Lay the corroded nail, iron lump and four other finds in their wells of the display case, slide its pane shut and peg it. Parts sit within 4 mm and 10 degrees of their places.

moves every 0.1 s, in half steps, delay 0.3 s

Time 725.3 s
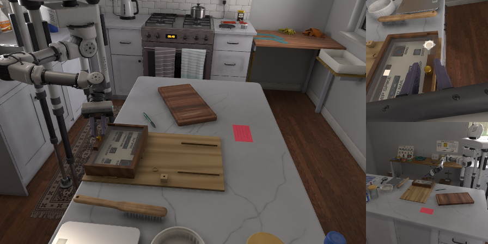C532 R427640444515554417402501483027e328600502

R496464526500500500500
R497478514
R498490506
hold
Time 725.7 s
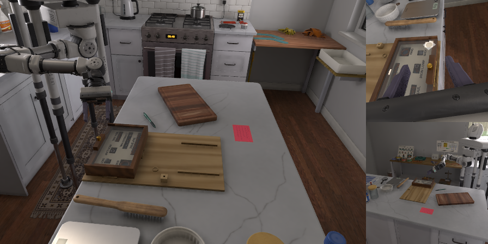C532 R425628452515554417402501483067e325594504

hold
R502500501
hold
hold
hold
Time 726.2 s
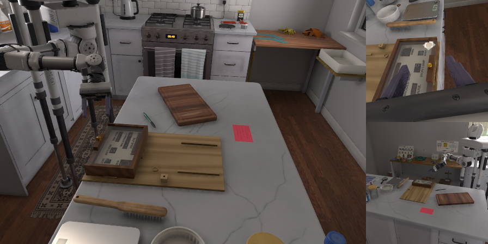C532 R425626453515554417402500483070e325591505

hold
R500502500
hold
R501502503
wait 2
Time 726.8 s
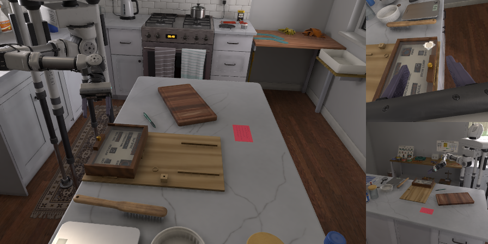C532 R425626453515554417402500483070e325592505

hold
hold
hold
hold
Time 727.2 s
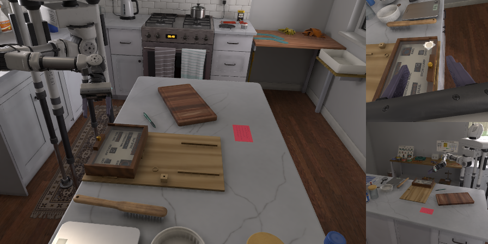C532 R425627453515554417402500483070e325592505

hold
hold
hold
hold
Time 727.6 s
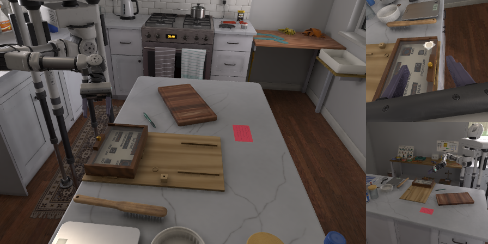C532 R425627453515554417402500483070e325592505

hold
hold
hold
hold
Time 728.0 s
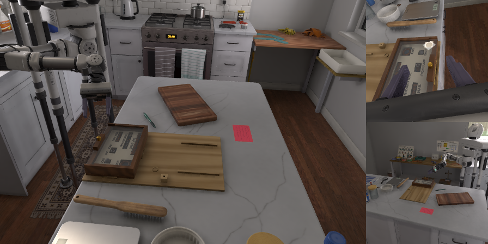C532 R425627453515554417402500483070e325592505

done
